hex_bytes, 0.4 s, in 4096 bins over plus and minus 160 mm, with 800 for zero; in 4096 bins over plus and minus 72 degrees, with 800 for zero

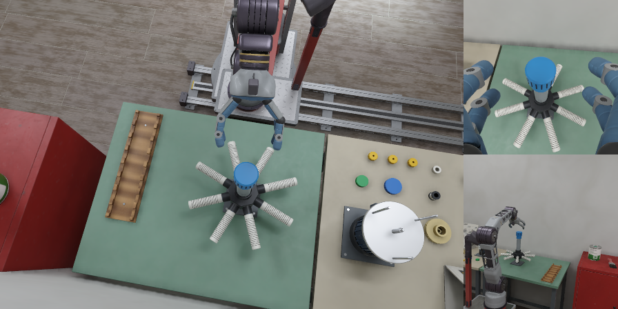R 35 657 243, -5 59 -80, -100 -1 6, 102, tips 18 -58 147, 18 59 147, -18 58 147, -18 -58 147. Base. Camera 1804, 0 95 30, 100 0 0

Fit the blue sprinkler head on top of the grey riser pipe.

8607FF69980C81E7F7349800800800800800800800800800800800800800800800
